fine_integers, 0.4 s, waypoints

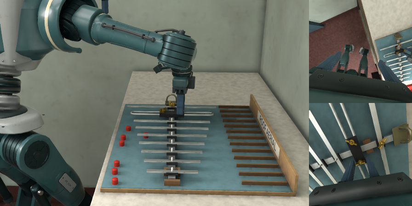R 361 -390 58, 0 0 -100, 90 43 0, 34. L 352 -10 337, 0 0 -100, 0 -100 0, 110. Base. Camera -775 -1076 564, 77 54 -34, 57 -82 0
36141,-38974,5828,16816,26525,10,3358,35219,-982,33653,31410,4,-7,11000,0,0,0

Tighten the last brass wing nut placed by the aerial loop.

36162,-38839,5851,2274,31314,66,3357,35212,-987,33658,31408,6,-8,11000,-1,0,-1
